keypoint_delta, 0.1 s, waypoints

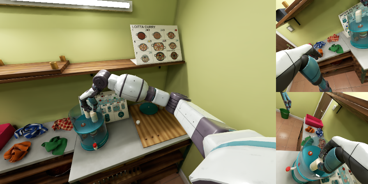R -311 448 519, 1 100 1, -98 1 21, 19, tips 22 38 154, 33 77 154, 9 77 155. L -588 475 131, 0 100 0, 55 0 -84, 119, tips 21 13 152, 30 -130 154, 6 -130 154. Base. Head -33 31. Camera 761, 0 52 86, 100 0 0

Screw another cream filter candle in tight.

R502499503501500517494500479t500500500i500501500m500500500 L500499501499501499500501499 B500500500 E502500
